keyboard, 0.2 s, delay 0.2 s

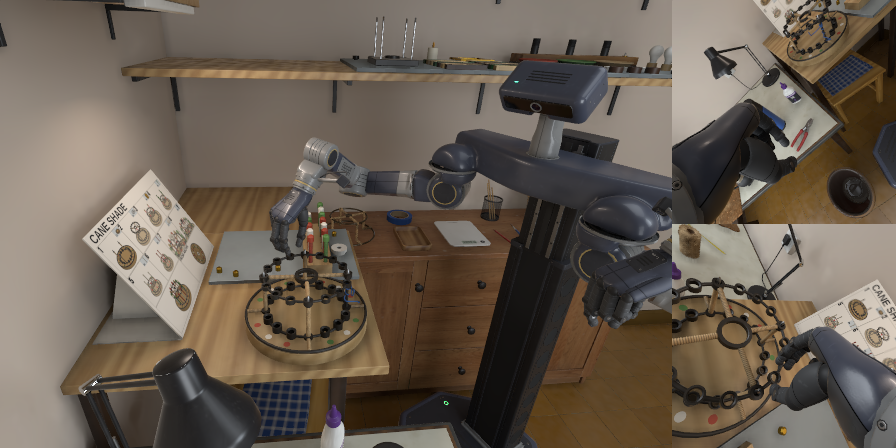R -94 479 849, 0 100 0, -68 0 -73, 28, tips 15 26 125, 24 68 126, 6 69 125, -10 40 66, -22 39 60. L 447 408 504, 0 100 1, 100 0 -6, 7, tips 15 -31 125, 15 -62 125, 6 -44 74, -10 -41 66, -21 -39 59. Base. Camera 639, 1 44 90, 100 -3 0

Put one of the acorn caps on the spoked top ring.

R> a16 f30 w33 e1 x9 thumb 1 1 0 index 0 -1 0 ring 0 0 -2 little 0 0 -1 L> x1
